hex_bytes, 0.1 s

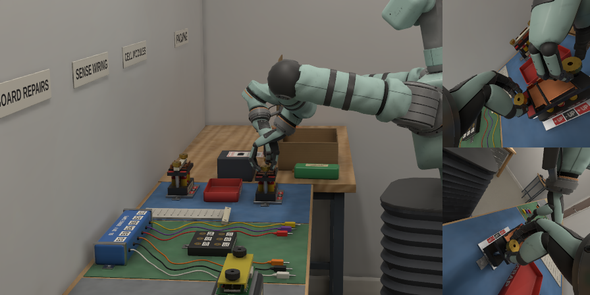R 127 484 2102, 0 100 -1, 14 -1 -99, 22, tips 13 23 104, 20 57 105, 6 58 105. L 112 483 1997, 0 100 1, 100 0 4, 23, tips 12 -21 104, 20 -57 105, 5 -57 105. Base. Camera 588, 0 21 98, 100 2 0

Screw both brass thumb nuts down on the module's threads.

800800800800800800D4280E86A7E67F47C77F58037CA7E88088017FE80A7FC7FBD3680379C7E87F383A7F380082D7F3800800800
